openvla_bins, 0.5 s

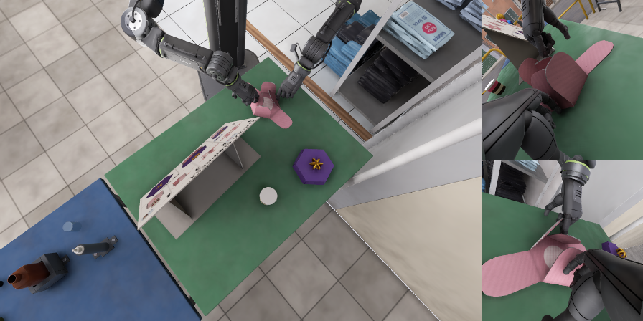R 16 -238 921, -7 28 96, 97 24 0, 44, tips 12 0 101, 13 77 102, 5 37 62, -9 34 55, -18 33 50. L 179 -276 966, 2 25 97, 69 -71 17, 44, tips 12 0 101, 13 -78 102, 5 -36 62, -8 -34 56, -18 -33 50. Base. Camera 1652, 2 -29 -96

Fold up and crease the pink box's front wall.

132 127 134 127 130 129 141 128 128 128 127 129 127 128 128 128 128 128 128 128 128 128 128 128 128 128 128 128 145 129 128 128 128 127 128 128 128 128 128 128 128 128 128 128 128 128 128
